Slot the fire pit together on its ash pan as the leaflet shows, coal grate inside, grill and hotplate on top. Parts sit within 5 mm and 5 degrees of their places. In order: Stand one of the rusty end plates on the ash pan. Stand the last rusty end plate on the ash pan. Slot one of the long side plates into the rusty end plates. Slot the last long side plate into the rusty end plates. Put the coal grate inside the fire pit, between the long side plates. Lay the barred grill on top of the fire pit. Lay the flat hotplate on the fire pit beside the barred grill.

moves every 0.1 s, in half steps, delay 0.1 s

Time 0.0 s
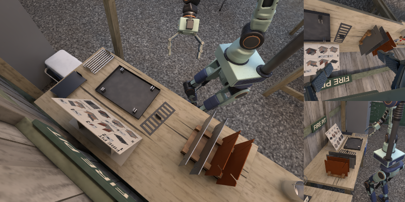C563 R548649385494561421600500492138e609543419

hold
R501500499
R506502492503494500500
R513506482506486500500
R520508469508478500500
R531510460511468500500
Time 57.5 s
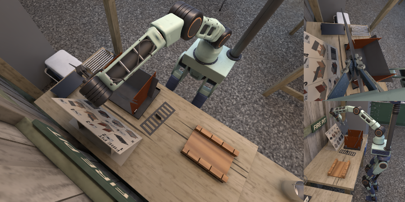C563 R449648340478579558550458576002e528579359

R503492500503500500500
hold
R503494500
R503498503503500500500
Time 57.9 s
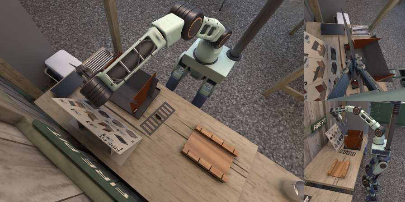C563 R449648340478579558550458576002e528579359

R505504509504500499500
R507510513506502497500
R508514514
R510518513
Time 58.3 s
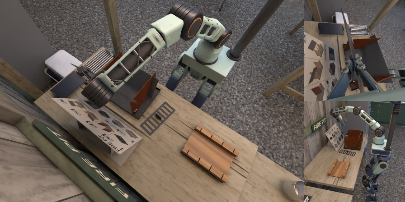C563 R450651343479578560550456575002e528579359

R511518512503500500500
R511522512
R511528514
R512532516
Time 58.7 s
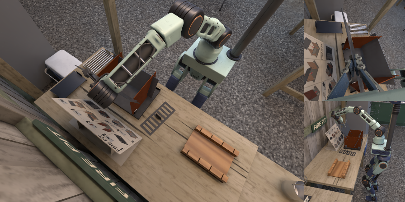C563 R452657345479577560550456575002e529578360

R515536519
R514546523
R515550524
R515548522
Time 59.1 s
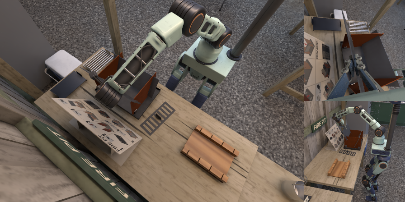C563 R454665348479578559550456575002e529577361

R515548522e493506504
R518548522
R518548522
R518548522503502497500
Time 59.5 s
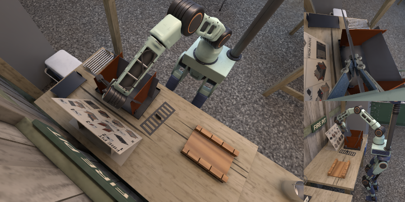C563 R457675352478577560551457575002e528577362

R517548523
R517546523
R514540520
R512536519
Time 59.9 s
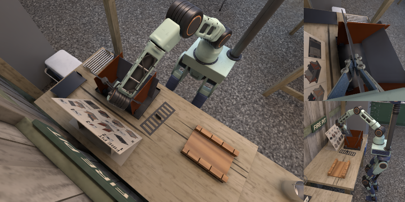C563 R459684355478577560551456574002e528578361

R510526516
R507522516
R504518516
R504512513
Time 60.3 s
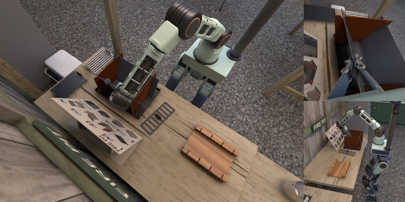C563 R461689357478577560551457574002e527579360

R503510511
hold
hold
R500504503500500500527
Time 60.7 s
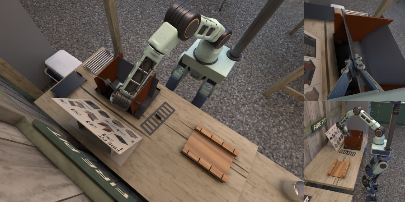C563 R461690357479577560551456574002e527580360

R499502496
R499502493
hold
hold
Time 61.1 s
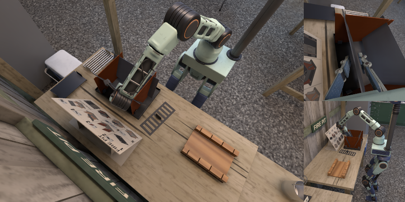C563 R460690357479577560551456574033e526581360

hold
hold
R501500499500498500500
hold
hold
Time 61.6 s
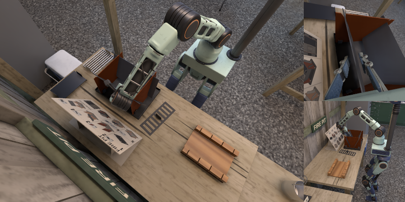C563 R461690356478577560550456575033e527581360

hold
R499494496
R499484490
R499470482
R499458476
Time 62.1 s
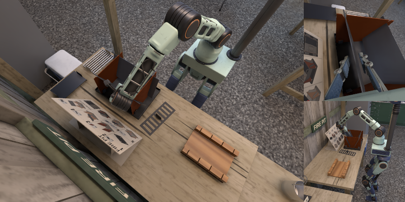C563 R460688355478577560550456575033e527580360

R503448469
R511442465499502499500e511484503
R523442464496504501500e518474507
R540450467491504503500
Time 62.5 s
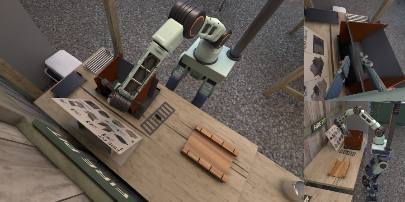C563 R461677349479577560550456575033e530577360

R562462466489504503500
R577472465486506505500
R588484465484510507500
R593492467484510507500
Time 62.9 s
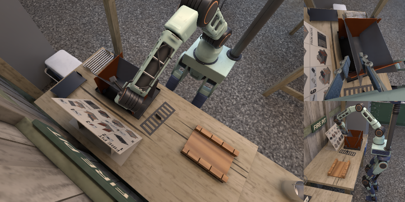C563 R474668341478582554554464576033e538567362

R590502466483508505500
R588510468483508505500
R584522469486508505500e531480506
R577532470486508505500
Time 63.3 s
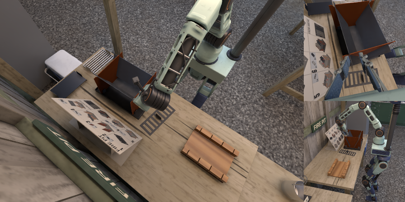C563 R494668334477586544560477576033e549559364

R571546473489508505500
R568556476489506505500
R566568476489506505500
R561572477489506505500
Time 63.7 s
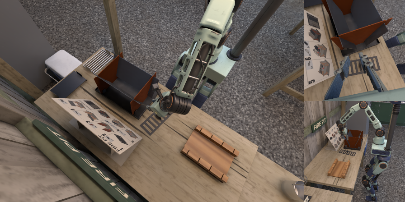C563 R511678328474589538565487575033e555557362

R558574480489506505500
R553572483490504504500
R541564488491504503500e505524468
R526554492494502503500e502522473
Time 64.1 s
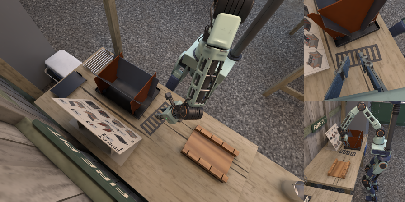C563 R524694324472590532569496572033e558562354

R513536499496500501500e502516482
R504522502e499508490
hold
R499502501
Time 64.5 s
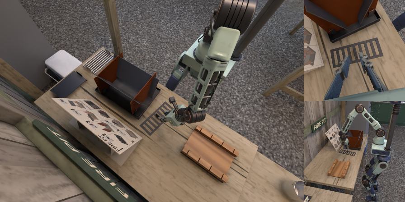C563 R527703323471591530570499572033e558566349

R500500500
hold
R500502500
R499508501
R497516506
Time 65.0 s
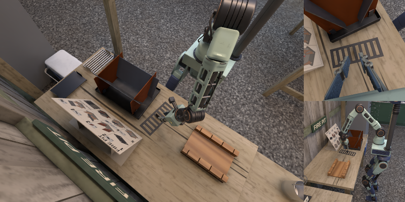C563 R527703323471591529570499572033e558566349

R491528511499500501500
R487540515
R486546517
R486548517
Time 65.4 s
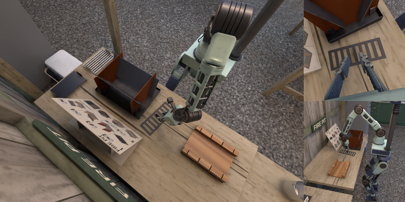C563 R525709325470591529570500571033e557569346

R486540514
R490530510
R494518506
R497508503
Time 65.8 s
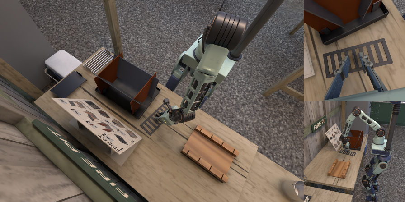C563 R522718328471591529570500571033e555574342

hold
hold
R500500500501500501467
hold
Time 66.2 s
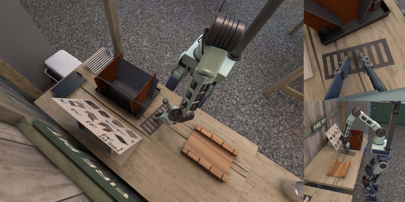C563 R522719329470591529570500571033e555575342

hold
hold
hold
hold
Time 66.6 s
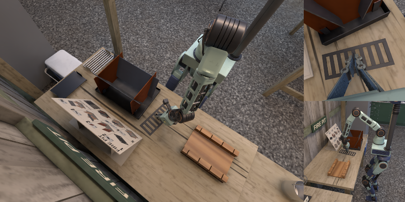C563 R522719329470591530570500571003e556575341

hold
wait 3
R500496500
R500488500
R500472500e495478521
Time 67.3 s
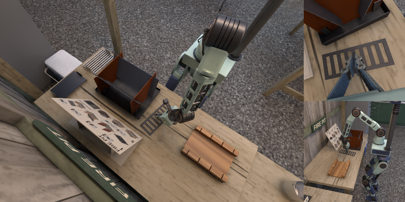C563 R522719329470591530570500571003e556575341

R501454501
R500432500
R500416500
R500404500
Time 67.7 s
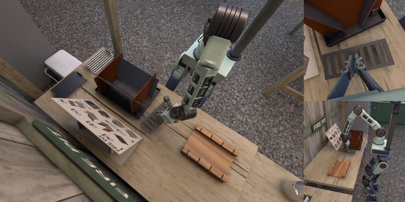C563 R522710329470591529570500572003e556569347

R500398500
R499396499
R496398498500500500500e517456561
R486408497500496500500
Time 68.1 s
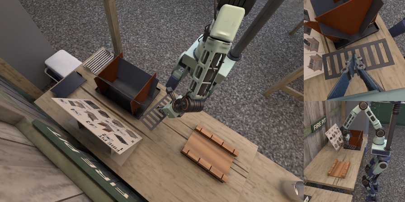C563 R522688329470591529570500572003e561556360

R472422494500490500500
R456438489501484501500
R441452487501478501500
R430466487500472500500
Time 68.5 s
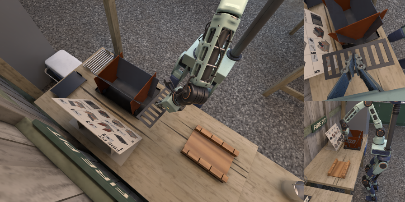C563 R516671327468591527564500577003e563550371

R422476489499468501500
R424484493499468501500
R428486494501466501500
R432486499501466501500
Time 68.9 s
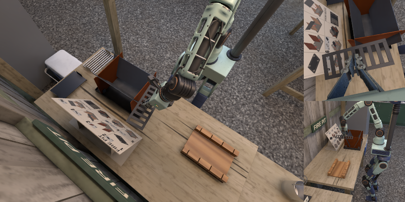C563 R500665325463591518545501589003e560549374

R438486504499466501500
R442488509499466501500
R449490513500466500500
R452492516500466500500
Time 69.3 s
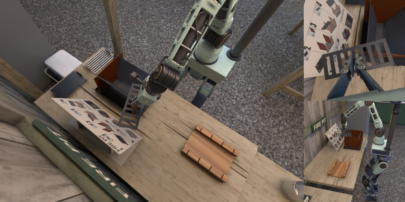C563 R485663326459591507520501598003e556549378

R454494522499468501500
R460496527499468501500
R467498532501466501500
R471500536501466501500
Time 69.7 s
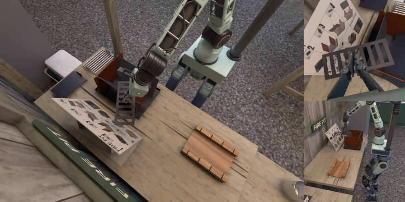C563 R475662330458591496494502600003e553548385

R475502538500468500500e483498546
R479502545500466500500
R482500551500466500500
R489498555500466500500
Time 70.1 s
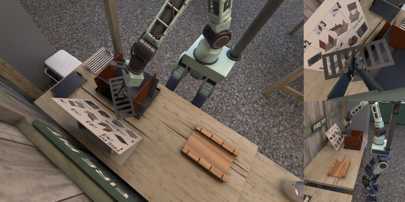C563 R469663338460591485468502595003e550547395

R492500558500466500500
R497502564500466500500
R500502569500466500500
R506502575500466500500
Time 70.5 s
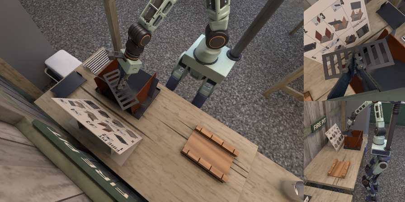C563 R467663351465590475445502583003e549547409

R508502578500466500500
R511502575501470501500
R514506570501472501500e504518579
R513508554500478500500e500520569
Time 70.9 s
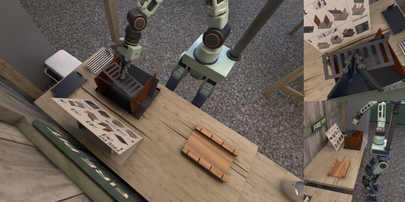C563 R469664367472590467426502567003e549549427

R508508543500484500500e502516548
R505508526501490499500e499510525
R504506513e498506510
R503504506500500500500e500502503
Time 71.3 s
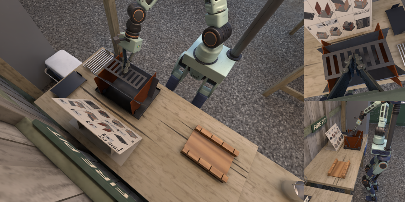C563 R471666376477590463417501556003e549553438

R501500501
hold
hold
R500502500
R500506500
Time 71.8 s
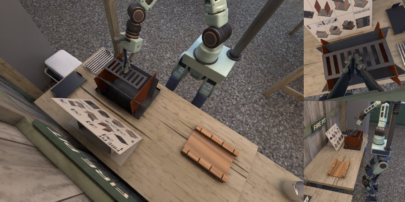C563 R471667377477590463417501556003e549553439

R499516499500498500500
R499526499
R500538500
R503546500
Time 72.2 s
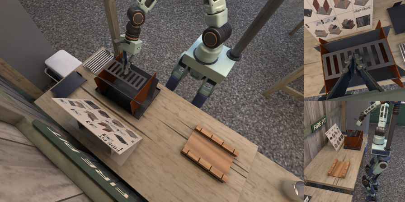C563 R470670377477590463417501555003e546555439

R501548499
R500548500
R501548501
R501550501
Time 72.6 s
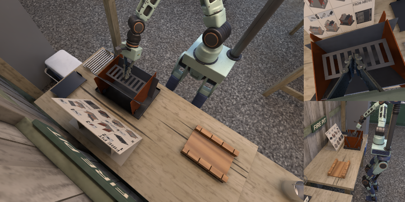C563 R471682376477590463417501555003e539559439

R501550501
R500548500
R500542500
R501536501501500501500
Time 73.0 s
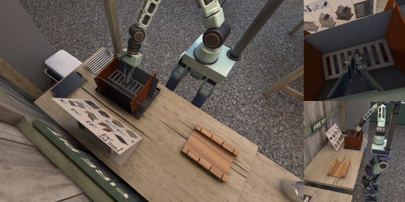C563 R471693377477590463417502556003e532564438

R501526501
R500518500
R500510500
R500504500
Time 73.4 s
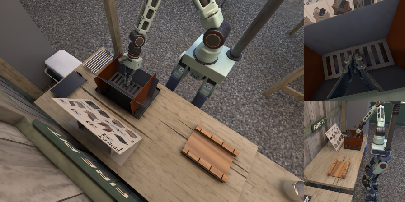C563 R470700377477590464417501556003e528567436

R500502500
hold
hold
R501502501500500500527
hold
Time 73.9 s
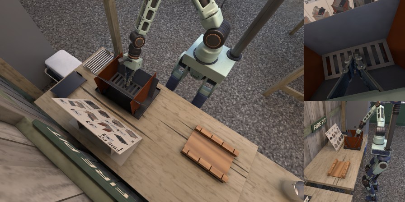C563 R471700377476590463417501556004e527567436

R501500501
R501498501
R501492501
R503482503
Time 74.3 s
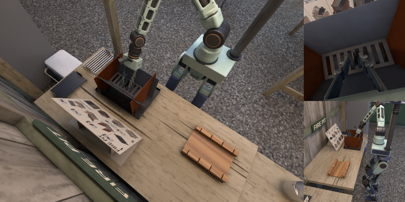C563 R471700377476590464417501556033e527567436

R504466507
R507450510
R507436513
R508426514499500499500
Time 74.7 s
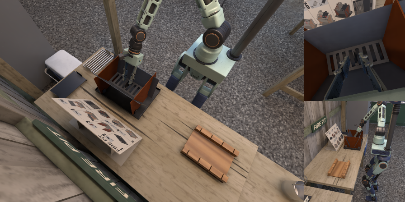C563 R472692379476590464417501556033e533563438

R511422514
R511418514
R510424513
R507432513
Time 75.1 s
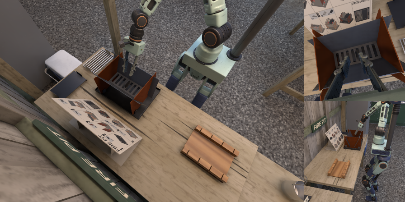C563 R474674382476590464417501556033e547556442

R505450509
R501468504
R500486500
R500496500
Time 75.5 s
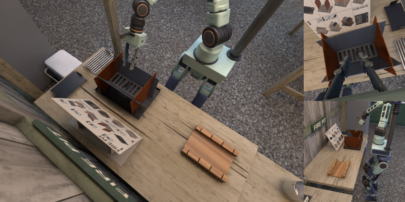C563 R475664384477590464417501556033e556552442

hold
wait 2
B500498500
B501495500
B502491500
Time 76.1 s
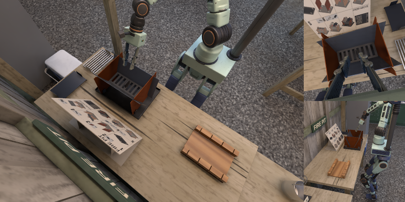C563 R475664384477590463417501556033e556552442

B503488500
B504484500
B504481500
B505478500
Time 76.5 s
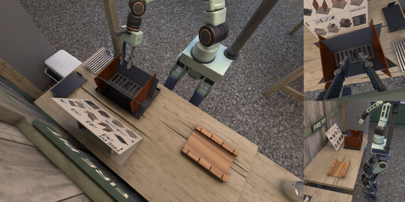C563 R470664386477590463417501556033e551552444

B506475500
B507473500
B507471500
B507468500
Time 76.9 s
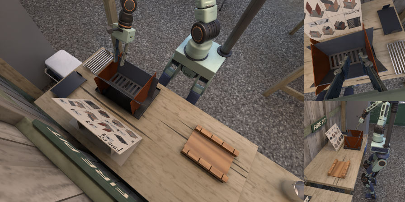C563 R460664390477590463417501556033e541552449

B507466500
B508464500
B509464500
B509463500
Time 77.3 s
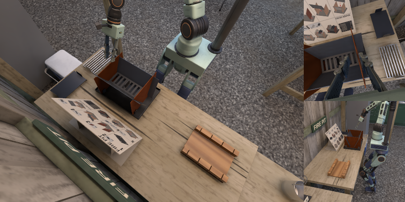C563 R446664397477590463417501556033e527552455

B509462500
B509461500
B509462500
B509463500
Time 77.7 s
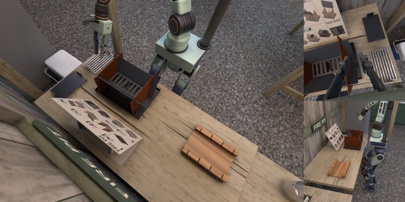C563 R430664404477590463417501556033e511552462

B508463500
B508464500
B508466500
B508468500
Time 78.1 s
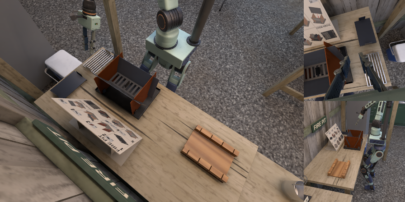C563 R415664410477590463417501556033e496552469

B507469500
B506472500
R500500500 B506475500
B505478500
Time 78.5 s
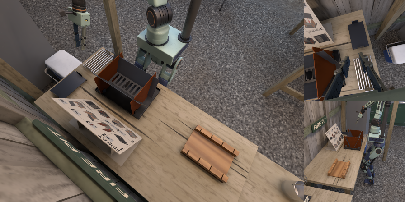C563 R402664416477590463417501556033e483552474

B505480500
B504483500
B503486500
B502490500
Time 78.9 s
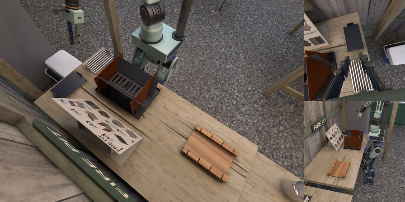C563 R394664420477590463417501556033e474552478

B501494500
hold
hold
hold
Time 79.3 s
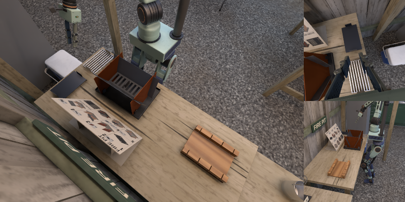C563 R391664421477590463417501556033e472552480

R500500500500498500500
R500502497500492500500
R499504493500484500500
R497506489503474500500
